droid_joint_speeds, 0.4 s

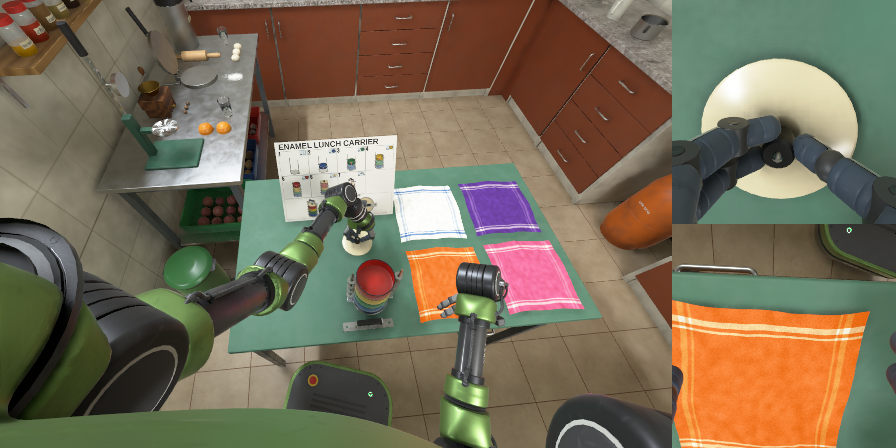R joints 3 -14 119 -35 -86 -122, 399 -301 952, -1 0 -100, -42 91 0, 126, tips 0 -75 146, 12 74 147, -12 74 147. L joints -12 28 52 41 -76 90, 602 36 852, 0 1 -100, -6 -100 -1, 11, tips 0 14 145, 12 -11 145, -12 -18 147. Torso joints 751. Base. Camera 101 13 1742, 52 11 -85, 21 -98 0

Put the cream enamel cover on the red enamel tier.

[0.00, 0.00, 0.00, 0.00, 0.00, 0.00, 0.00, 0.000, 0.000, 0.000, 0.000, 0.000, 0.000, 0.000, 0.000, 0.000, -0.01, -0.07, 0.32, -0.03, -0.18, 0.17, 1.00, 0.000, 0.000, 0.000, 0.000, 0.000, 0.000, 0.000, 0.000, 0.000, 0.000, 0.000, 0.000, 0.000]
